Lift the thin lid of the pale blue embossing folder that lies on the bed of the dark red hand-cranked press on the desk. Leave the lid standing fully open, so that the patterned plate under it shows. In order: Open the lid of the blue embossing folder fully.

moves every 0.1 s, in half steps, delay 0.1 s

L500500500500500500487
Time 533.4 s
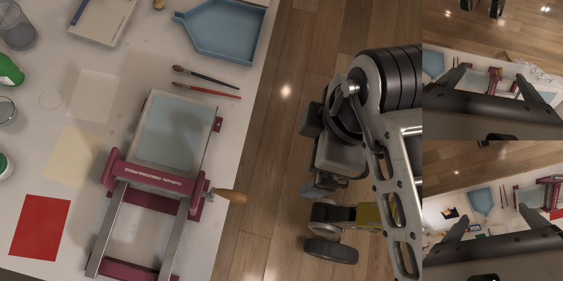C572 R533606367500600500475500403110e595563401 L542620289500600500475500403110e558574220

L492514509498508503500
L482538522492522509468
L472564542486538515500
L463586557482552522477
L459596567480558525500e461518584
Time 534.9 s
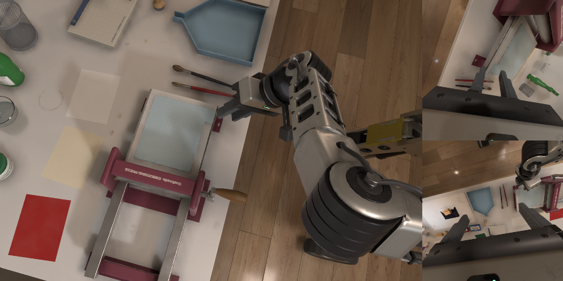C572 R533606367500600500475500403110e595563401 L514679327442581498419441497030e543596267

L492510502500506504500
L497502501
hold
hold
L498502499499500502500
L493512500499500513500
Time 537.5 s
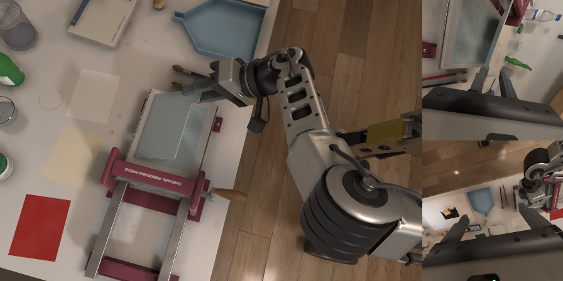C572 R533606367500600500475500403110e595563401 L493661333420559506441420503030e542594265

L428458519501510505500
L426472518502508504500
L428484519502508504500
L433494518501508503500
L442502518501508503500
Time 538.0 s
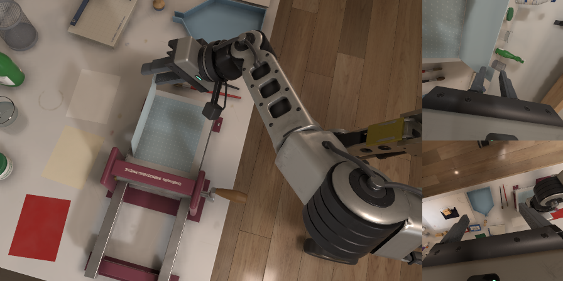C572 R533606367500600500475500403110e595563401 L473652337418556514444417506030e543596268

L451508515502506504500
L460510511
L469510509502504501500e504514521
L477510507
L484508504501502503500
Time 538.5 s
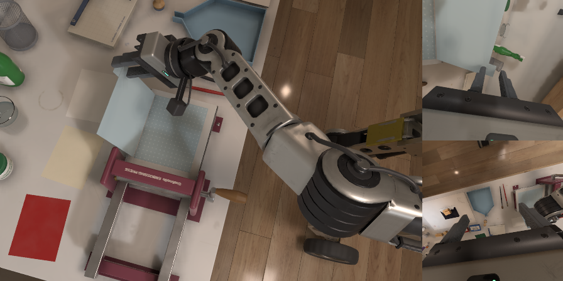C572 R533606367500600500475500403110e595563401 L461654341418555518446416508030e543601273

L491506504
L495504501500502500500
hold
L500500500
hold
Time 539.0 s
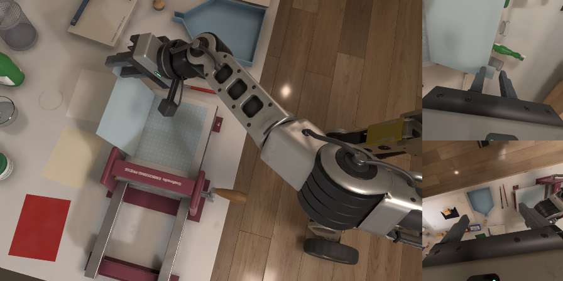C572 R533606367500600500475500403110e595563401 L459655341418554519446416508030e543602274

L502498501
L514490497
L527476493500500500540
L542460488500500500540
L556450485500500500540
L570444482500500500540e502440454
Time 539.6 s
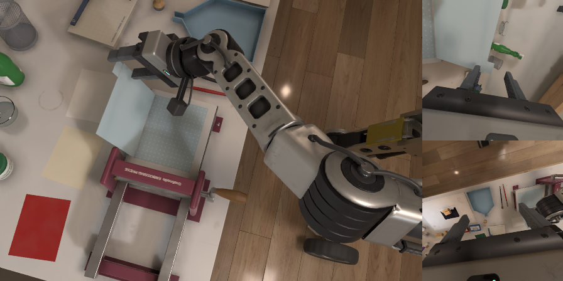C572 R533606367500600500475500403110e595563401 L467649339418554519446416508079e543594266

L575446480500500500531e507440458
L567456482
L551470486
L527484493
hold
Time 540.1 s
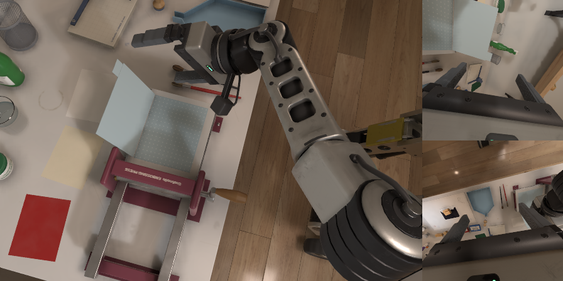C572 R533606367500600500475500403110e595563401 L483637335418554520447416508110e544584258

L500500500
hold
hold
hold
hold
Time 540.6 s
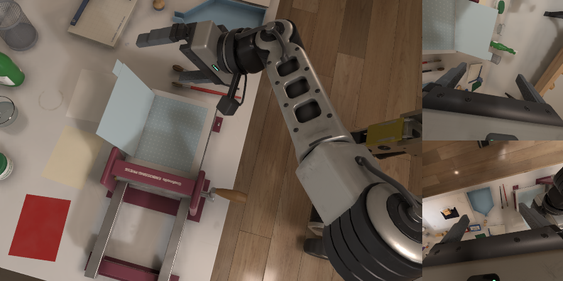C572 R533606367500600500475500403110e595563401 L484637335418554519446416508110e544584258

hold
hold
hold
hold
hold
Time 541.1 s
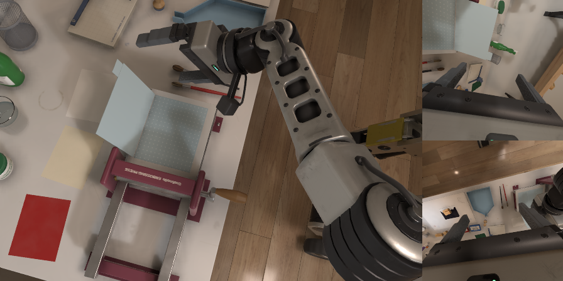C572 R533606367500600500475500403110e595563401 L484637335418554519446416508110e544584258

done
